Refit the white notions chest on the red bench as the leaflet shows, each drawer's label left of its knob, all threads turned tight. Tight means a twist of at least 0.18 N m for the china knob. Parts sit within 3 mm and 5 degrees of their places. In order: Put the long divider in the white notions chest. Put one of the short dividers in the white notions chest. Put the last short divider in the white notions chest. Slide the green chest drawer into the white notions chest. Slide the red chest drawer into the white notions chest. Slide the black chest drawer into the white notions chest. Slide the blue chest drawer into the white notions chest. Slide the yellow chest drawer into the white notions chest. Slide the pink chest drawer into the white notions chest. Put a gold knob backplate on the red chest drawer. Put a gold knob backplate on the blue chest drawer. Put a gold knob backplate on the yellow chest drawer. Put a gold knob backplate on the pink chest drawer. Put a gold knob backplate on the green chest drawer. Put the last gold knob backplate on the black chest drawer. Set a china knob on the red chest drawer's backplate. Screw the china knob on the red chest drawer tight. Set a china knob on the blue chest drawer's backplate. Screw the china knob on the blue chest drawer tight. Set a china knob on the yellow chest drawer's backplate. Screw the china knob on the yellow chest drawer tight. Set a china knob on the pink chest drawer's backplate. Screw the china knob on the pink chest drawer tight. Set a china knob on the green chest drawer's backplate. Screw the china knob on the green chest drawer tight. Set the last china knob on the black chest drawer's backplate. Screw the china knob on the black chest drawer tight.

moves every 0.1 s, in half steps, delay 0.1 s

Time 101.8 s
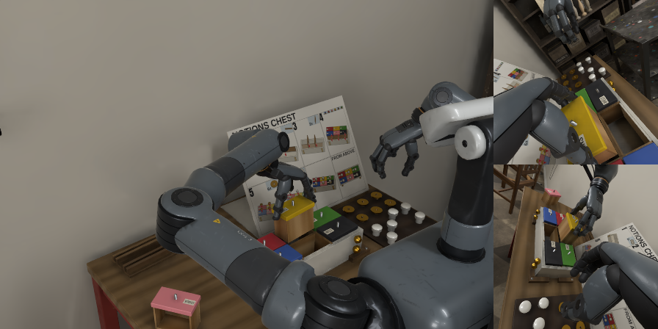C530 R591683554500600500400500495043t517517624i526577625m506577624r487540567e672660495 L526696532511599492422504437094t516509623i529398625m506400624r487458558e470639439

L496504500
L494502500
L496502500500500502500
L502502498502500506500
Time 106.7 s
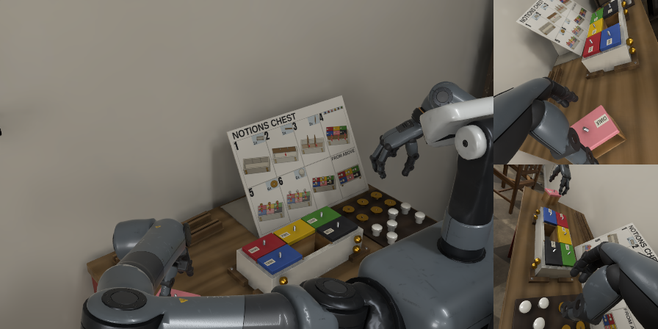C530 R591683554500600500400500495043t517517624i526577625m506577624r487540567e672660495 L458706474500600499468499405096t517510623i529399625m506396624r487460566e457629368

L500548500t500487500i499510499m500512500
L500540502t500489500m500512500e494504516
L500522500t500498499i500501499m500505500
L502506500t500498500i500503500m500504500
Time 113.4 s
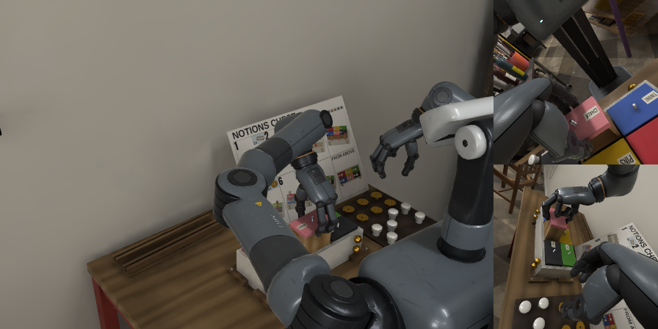C530 R591683554500600500400500495043t517517624i526577625m506577624r487540567e672660495 L536698518499600504440496580052t517488624i527419625m506419624r487459559e494640457

L500504506494500500500
hold
hold
hold
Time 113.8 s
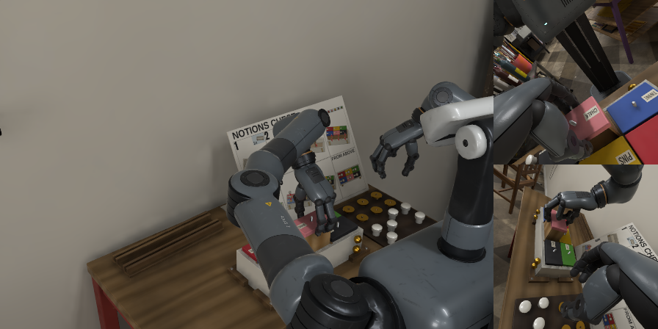C530 R591683554500600500400500495043t517517624i526577625m506577624r487540567e672660495 L536699520499600499440500580052t517488624i527419625m506419624r487459559e498642459

L500522500
L502546500
L500552500e506520506
R500500500 L498542500
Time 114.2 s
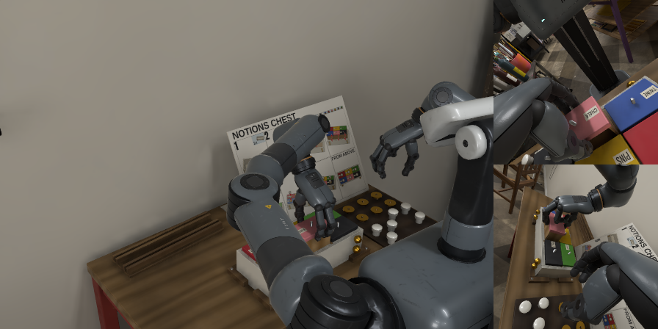C530 R591683554500600500400500495043t517517624i526577625m506577624r487540567e672660495 L536704520499600499440500580052t517488624i527419625m506419624r487459559e499645459

L500522500
hold
hold
hold
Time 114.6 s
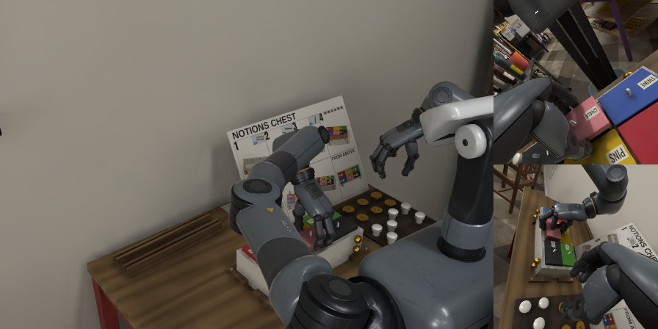C530 R591683554500600500400500495043t517517624i526577625m506577624r487540567e672660495 L536709520499600499440500580052t517488624i527419625m506419624r487459559e500647460

R483514521502504500500 Lt500497500i500502500m500501500
R465528545502508500500 Lt500501500i500501500m500501500
R452536561500510500500 L498496500i500499500m500499500
R446540568502512500500 L498492500t500501500i500498500m500498500
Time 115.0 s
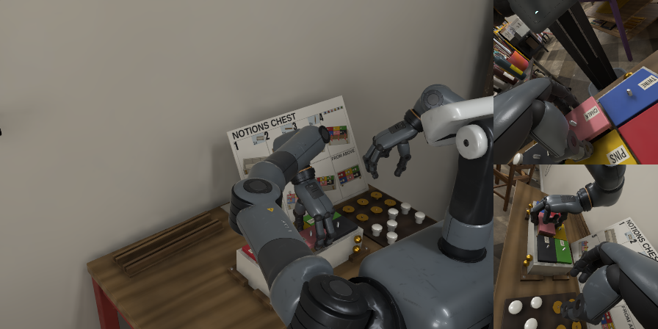C530 R587687561500600500400500499043t517517624i526577625m506577624r487540567e669661498 L536709520499600499440500580054t517490624i527419625m506419625r487459559e500647460

R444542570502512500500 L498474498t500502500i500497500m500497500
R446544568502512500500 L494456492500494500500t500503500i500496500m500496500
R454554561504512500500 L473450475500476500500t500504500i501494500m500495500r500501504
R462568549504510500500 L449456452500456500500m500496500r500501505e394460441
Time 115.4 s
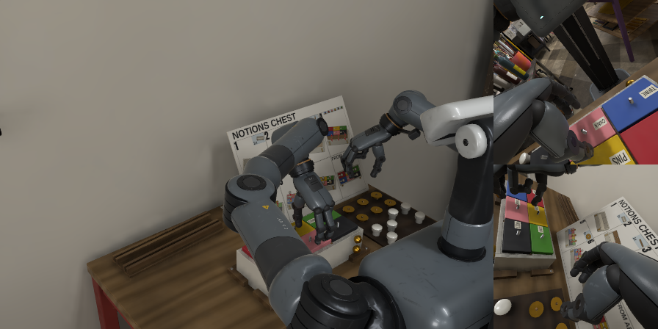C530 R576697576500600500400500508043t517517624i526577625m506577624r487540567e655667508 L535702519499600499436500577060t517492624i527415625m506415625r487459559e497644459

R475578527 L432468438500442498500t500502500i500498500r500501506
R490580508502502500500 L426476430500438498500r500500504
R500570500 L428482428498436498500r500500503e400472385
R502552498 L430482430498436498500e418468377
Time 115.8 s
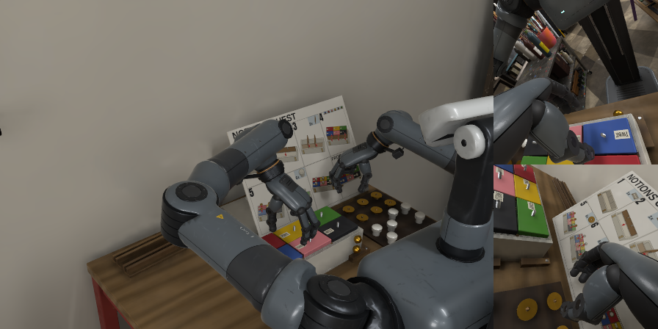C530 R572714581501600501401501511043t517517624i526577625m506577624r487540567e648674510 L519696505499600500410499543065t517494624i527412625m506412625r487460565e472637441

R502528500 L430482432500436498500e434472374
L428482432500436500500e450472368
L426482432498438500500e466476369
L428480434500438498500e482474369
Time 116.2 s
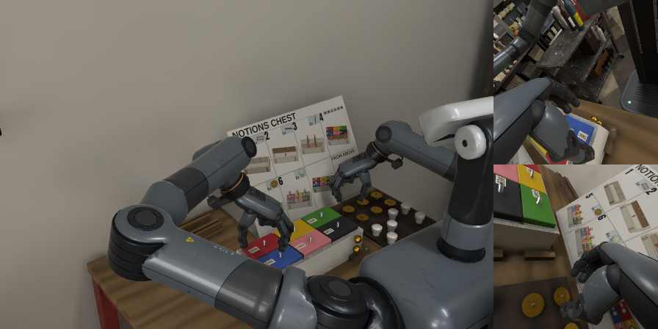C530 R572720581501600502401501511043t517517624i526577625m506577624r487540567e647677509 L503692491499600499400499495066t517494624i527412625m506412625r487460567e456630413

L428482434500436498500
L428482432500436500500
L428482432500438500500
L428482432500438500500
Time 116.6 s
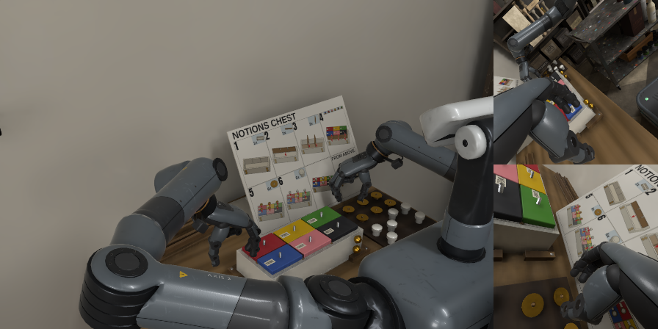C530 R572719581501600502401501511043t517517624i526577625m506577624r487540567e647677509 L487688476500600500414500449066t517494624i527412625m506412625r487460567e455625384

L430482436500440500500
L434482440500442500500
L446486450498452500500
L461490463498466500500
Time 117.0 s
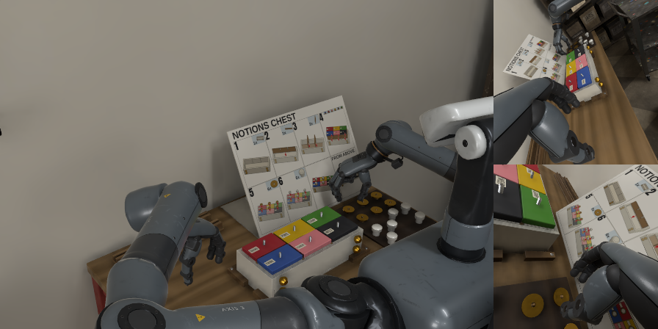C530 R572719581501600502401501511043t517517624i526577625m506577624r487540567e647677509 L472684463500600500445501416066t517494624i527412625m506412625r487460567e463625358

L479494481500482502500
hold
hold
hold
